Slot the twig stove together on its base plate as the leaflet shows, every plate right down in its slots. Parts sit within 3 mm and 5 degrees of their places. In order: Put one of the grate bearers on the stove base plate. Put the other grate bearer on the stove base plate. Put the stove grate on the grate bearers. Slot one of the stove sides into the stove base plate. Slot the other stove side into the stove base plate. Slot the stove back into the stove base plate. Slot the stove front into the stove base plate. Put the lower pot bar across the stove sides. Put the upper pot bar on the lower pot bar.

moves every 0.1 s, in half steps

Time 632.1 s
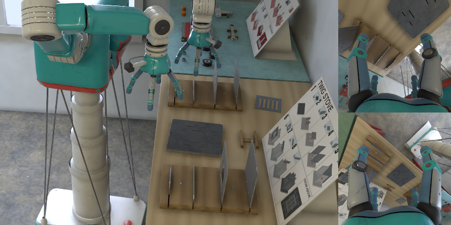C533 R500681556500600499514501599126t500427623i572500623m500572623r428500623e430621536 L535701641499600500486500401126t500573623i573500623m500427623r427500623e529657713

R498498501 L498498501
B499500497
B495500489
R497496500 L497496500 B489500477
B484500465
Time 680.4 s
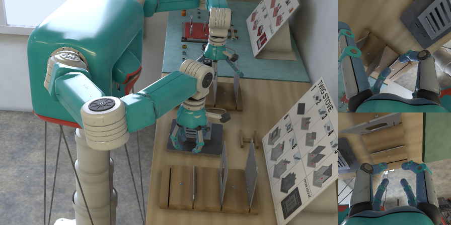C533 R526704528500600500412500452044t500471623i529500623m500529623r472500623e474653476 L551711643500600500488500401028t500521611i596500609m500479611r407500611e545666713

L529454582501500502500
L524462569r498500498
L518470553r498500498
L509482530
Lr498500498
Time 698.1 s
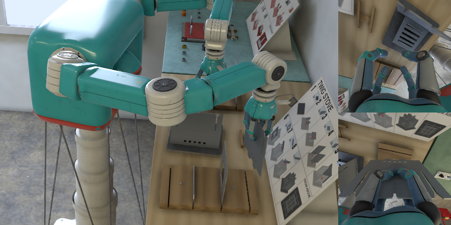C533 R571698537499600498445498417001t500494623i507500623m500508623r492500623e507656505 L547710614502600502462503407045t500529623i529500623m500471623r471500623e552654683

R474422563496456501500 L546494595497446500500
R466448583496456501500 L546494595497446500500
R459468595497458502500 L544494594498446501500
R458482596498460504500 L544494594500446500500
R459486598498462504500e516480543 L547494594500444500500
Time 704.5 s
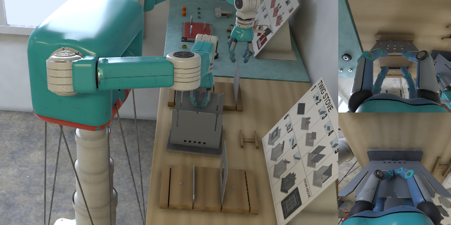C533 R539728617499600490562493422001t500494623i507500623m500508623r492500623e518662555 L575708670500600500567500426045t500529623i529500623m500471623r471500623e534652729

R496500491509500499500i465498466r535498466
R497500490509500499500i465498466r535498466
R497500490507500500500i465498466r535498466
R497498492507500500500i465498466r535498466
R497498495i465498466r535498466
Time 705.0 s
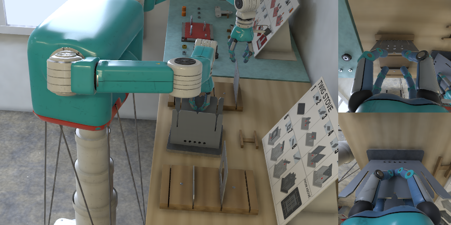C533 R539730615500600498562498421001t500494623i507500623m500508623r493500623e519663548 L575708670500600500567500426045t500529623i529500623m500471623r471500623e534652729

Ri465498466r535498466
Ri465498466r535498466
Ri465498466r535498466
R497498500t500519487i473498478m500473478r528498478 L498502501t500495500i495500500m500505500r506500500
Rt500506497i491499495m500491495r509499495 L497522500
Rt500499500i501500500m500501500r499500500 L497546500t500495500i494500500m500505500r506500500e503514500
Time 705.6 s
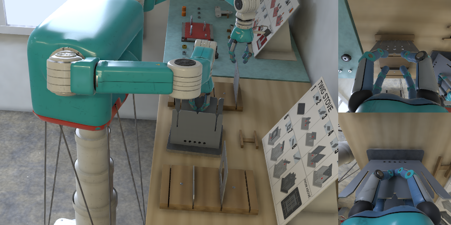C533 R539730615500600498562499421002t500493623i507500623m500508623r492500623e519663547 L575710670500600500567500426038t500526623i526500623m500474623r475500624e534652729

Rt500498500i502500500m500502500r498500500 L498564501t500495500i494500500m500505500r506500500e504520499
R498500501t500497500i503500500m500503500r497500500 L498572501t500495500i494500500m500505500r506500500
Rt500496499i504500499m500504499r496500499 L498566501t500495500i494500500m500505500r506500500
R498498501t500486499i514500499m500513499r487500499 L498550501t500495500i494500500m500505500r506500500
R497494500t500479498i522500499m500521499r480500499 L497526500t500495500i494500500m500506500r506500500
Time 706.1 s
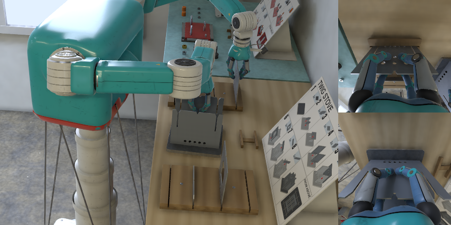C533 R539730615500600498562499421014t500486623i513500622m500514623r487500623e519664548 L575728670500600500567500426025t500519623i518500624m500480623r483500624e536659729

R497490500t500484500i517500500m500516500r484500500 Lt500495500i494500500m500506500r506500500
R500482500t500492501i510500501m500509501 Lt500495500i494500500m500506500r506500500
R500476500i503500501r497500501 L498496501t500495500i494500500m500506500r507500500
R498466501 Lt500495499i499500499m500506499r507500499
R497458500 Lt500495500m500506500r507500499
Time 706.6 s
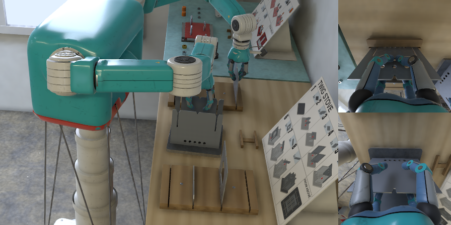C533 R539725615500600498562499422045t500471623i529500623m500529623r471500623e519661547 L575729670500600500567500426009t500511623i511500624m500488624r490500624e536660729

R497452500 Lt500495500m500506500r502500499
R498448501 Lt500500499m500505500
R498450501 Lt500493496i491500496m500510495r512500494
R500456500 Lt500483488i476500485m500524482r527500481
R500466500 Lt500474481i466500473m500533469r537500468
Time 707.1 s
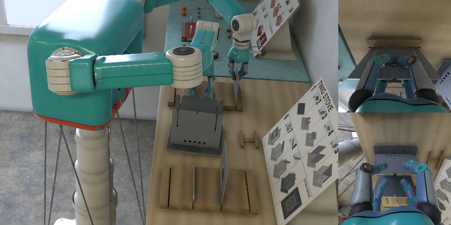C533 R539713615500600498562499421045t500471623i529500623m500529623r471500623e518654547 L575729670500600500567500426003t500509623i509500622m500493623r493500624e536660729

R497474500 Lt500473479i467500470m500534466r537500464
R497486500
R498494501 Lt500475480r536500465
Lm500533468
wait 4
L499494498
hold
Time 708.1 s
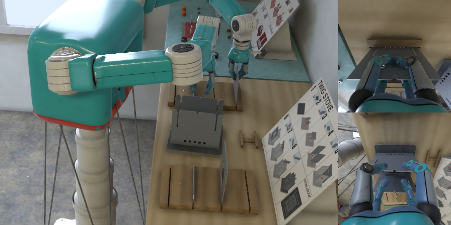C533 R539710615500600498562499421045t500471623i529500623m500529623r471500623e518652547 L575729670500600500567500426000t500508622i509500622m500494623r494500623e536660729

hold
R497498495500502500500 L497490500
R501496474502512499500 L497468500
R507496451502526499500 L497440500
R510496424500540500500 L494414492
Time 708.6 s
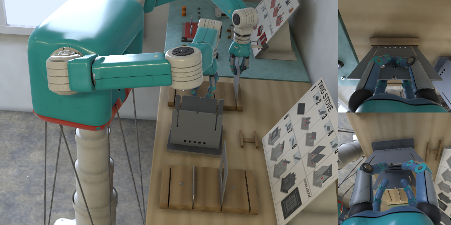C533 R540710607500600499551499414045t500471623i529500623m500529623r471500623e518652541 L575721670500600500567500426000t500508622i509500622m500494623r494500623e535657729

R513494408500550500500 L490396483
R515494401499554498500 L485396462t500475481m499534467r536501466
R515494396499556498500 L477410440500502500500
R515494396500556500500 L470430420501504502500e529470448
R515496396500556500500 L466444407e534474437
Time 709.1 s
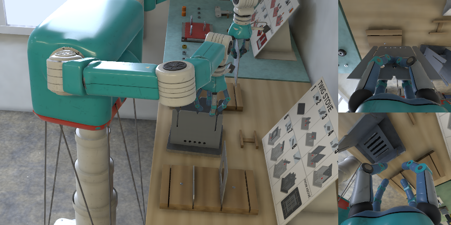C533 R545709580500600499501499400045t500471623i529500623m500529623r471500623e512651518 L570698655500600500566501425000t500508622i509500622m500494623r494500623e539648722

R516496398500556500500 L465456402501502502500e535482428
R516494398500556500500 L465460402500504503500e532482424
R516494398500556500500 L464462401498504501500e528482419
R516494398500554500500 L464462401500504500500e523480415
R515494401500554500500 L464460401e518480411
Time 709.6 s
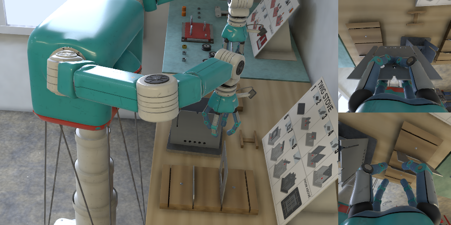C533 R549708551500600500450500413045t500471623i529500623m500529623r471500623e501650499 L561689627498600501564502423000t500508622i509500622m500494623r494500623e547643700

R513494405500552500500 L464460401500504503500e511478409
R512494420500544500500 L463462403
R509496440500534500500 L464466408498504501500
R504496468498518501500 L470486423
L478508442500502500500t499476481i467501471m499534466r536501466
